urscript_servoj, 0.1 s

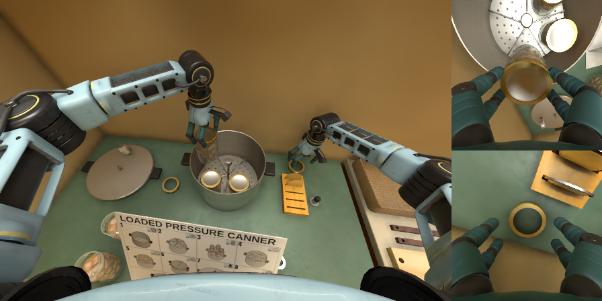R joints 61 47 -79 68 -105 73 100, 537 -338 68, 0 0 -100, -21 98 0, 76, tips 18 -46 131, 19 46 131, -19 46 131, -19 -46 131. L joints 89 24 -87 86 -91 93 -145, 505 69 269, 0 0 -100, -90 44 0, 59, tips 19 37 130, 19 -38 131, -19 -39 131, -19 37 131. Torso joints 751. Base. Head 0 53. Camera 130 -1 682, 60 0 -80, 0 -100 0
servoj([1.0667, 0.8184, -1.3738, 1.1915, -1.8315, 1.2824, 1.7386]) # right
rq_move(82) # right
set_thumb([0.018, -0.046, 0.131]) # right
set_index([0.019, 0.046, 0.131]) # right
set_middle([-0.019, 0.046, 0.131]) # right
set_ring([-0.019, -0.046, 0.131]) # right
servoj([1.5559, 0.4245, -1.5134, 1.5019, -1.5926, 1.6196, -2.5235]) # left
rq_move(121) # left
set_thumb([0.019, 0.037, 0.130]) # left
set_index([0.019, -0.038, 0.131]) # left
set_middle([-0.019, -0.039, 0.131]) # left
set_ring([-0.019, 0.037, 0.131]) # left
set_torso([0.751])
set_base([0.000, 0.000, 0.0000])
set_head([0.0008, 0.9243])

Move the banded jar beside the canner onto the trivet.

servoj([1.0660, 0.8202, -1.3739, 1.1942, -1.8319, 1.2817, 1.7397]) # right
rq_move(81) # right
servoj([1.4562, 0.4227, -1.5765, 1.4926, -1.6772, 1.5068, -2.5259]) # left
rq_move(155) # left
set_thumb([0.018, 0.014, 0.125]) # left
set_index([0.019, -0.001, 0.121]) # left
set_middle([-0.019, -0.002, 0.121]) # left
set_ring([-0.019, 0.001, 0.121]) # left
set_base([0.000, 0.000, -0.0004])
set_head([-0.0010, 0.9243])
